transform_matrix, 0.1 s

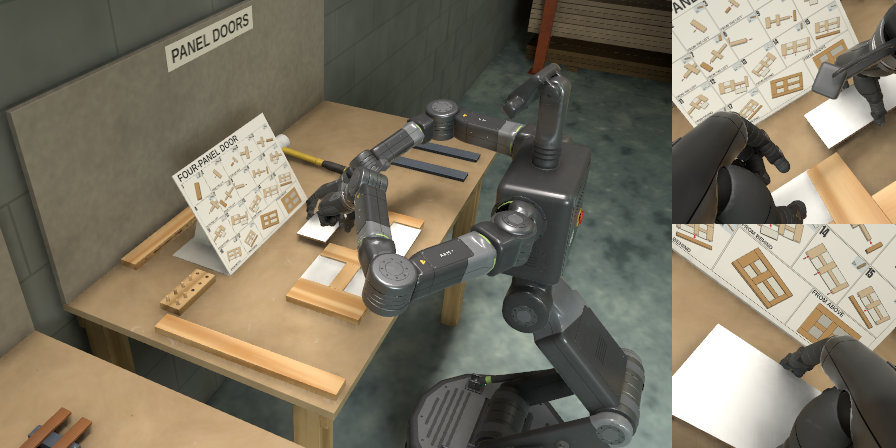R 577 27 30, 2 4 -100, 100 1 2, 87, tips 15 -3 125, 24 99 126, 7 98 126, -10 43 56, -22 41 51. L 458 185 144, 0 -22 -98, -99 10 -2, 17, tips 15 -24 124, 15 -69 125, 6 -43 74, -10 -41 66, -22 -39 59. Base. Camera -138 1437 1100, 36 -74 -57, -90 -44 1
right matrix: -0.006 1.000 0.020 0.577 0.999 0.005 0.042 0.027 0.042 0.020 -0.999 0.030; gripper: 0.087; thumb: 0.015 -0.003 0.125; index: 0.024 0.099 0.126; middle: 0.007 0.098 0.126; ring: -0.010 0.043 0.056; little: -0.022 0.041 0.051
left matrix: -0.101 -0.995 -0.002 0.458 -0.971 0.099 -0.217 0.185 0.216 -0.020 -0.976 0.144; gripper: 0.017; thumb: 0.015 -0.024 0.124; index: 0.015 -0.069 0.125; middle: 0.006 -0.043 0.074; ring: -0.010 -0.041 0.066; little: -0.022 -0.039 0.059
base: 0.000 0.000 0.000

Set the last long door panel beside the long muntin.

right matrix: -0.005 1.000 0.021 0.576 0.999 0.004 0.042 0.026 0.042 0.022 -0.999 0.026; gripper: 0.072; thumb: 0.015 0.009 0.127; index: 0.024 0.095 0.128; middle: 0.006 0.090 0.126; ring: -0.011 0.044 0.055; little: -0.021 0.041 0.051
left matrix: -0.101 -0.995 -0.001 0.458 -0.971 0.099 -0.216 0.186 0.215 -0.021 -0.976 0.144; gripper: 0.016; little: -0.021 -0.039 0.059
